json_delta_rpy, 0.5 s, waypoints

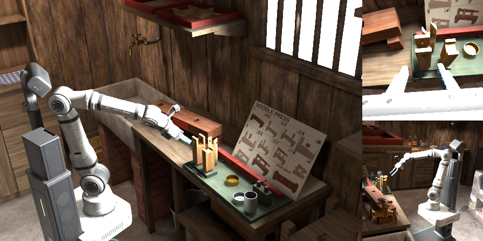R 379 -266 188, 66 -17 -73, -26 -96 -1, 56. Camera -791 -1380 1129, 64 61 -47, 67 -74 -5

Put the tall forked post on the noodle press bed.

{"arm": {"position": {"x": 76.6, "y": -25.2, "z": -76.9}, "rotation": {"roll": -0.4, "pitch": 0.2, "yaw": 0.0}, "grip": 0.45}}
